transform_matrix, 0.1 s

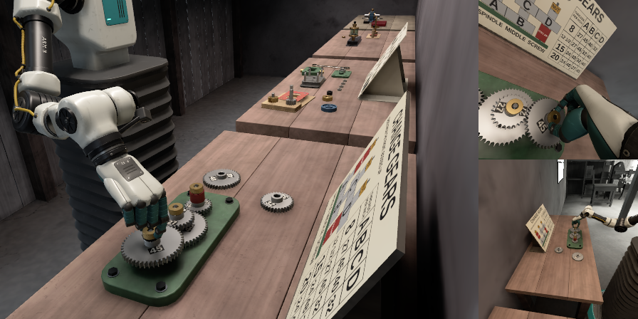R 549 -439 954, 0 0 -100, 99 -11 0, 13, tips 16 27 124, 16 64 125, 7 45 63, -10 42 56, -22 42 51. Base. Camera 978 -829 1354, -47 77 -44, 86 51 -3
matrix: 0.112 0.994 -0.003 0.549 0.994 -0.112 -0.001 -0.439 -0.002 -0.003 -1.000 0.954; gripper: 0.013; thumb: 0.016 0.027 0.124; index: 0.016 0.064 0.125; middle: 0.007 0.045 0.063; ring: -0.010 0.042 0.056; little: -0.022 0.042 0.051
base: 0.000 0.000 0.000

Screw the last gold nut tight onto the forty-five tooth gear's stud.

matrix: 0.476 0.880 -0.004 0.548 0.880 -0.476 0.001 -0.439 -0.001 -0.004 -1.000 0.953; gripper: 0.000; thumb: 0.017 0.039 0.121; index: 0.017 0.052 0.122; ring: -0.011 0.042 0.056; little: -0.022 0.042 0.050
